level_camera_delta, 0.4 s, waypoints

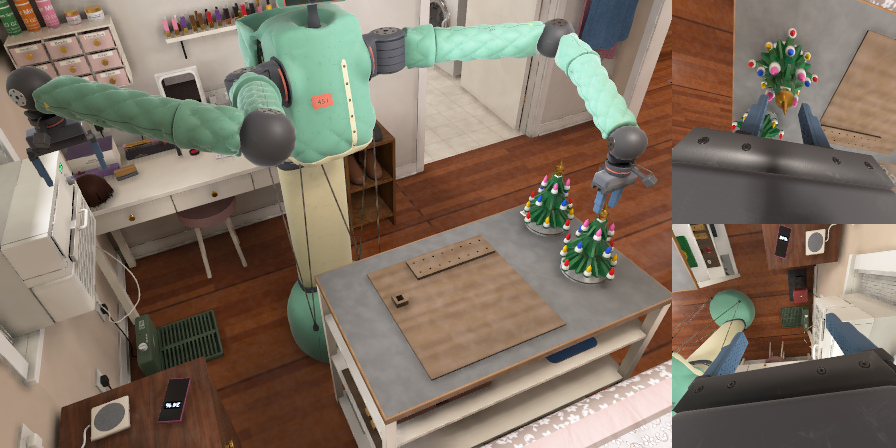R -664 582 932, 0 100 0, -88 0 -47, 110. L 693 917 1074, 0 100 0, -92 0 -38, 44. Base. Camera 1977, -6 65 76, 100 9 0

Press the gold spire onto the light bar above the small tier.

R500500500 L467450540500500500526 B500500500
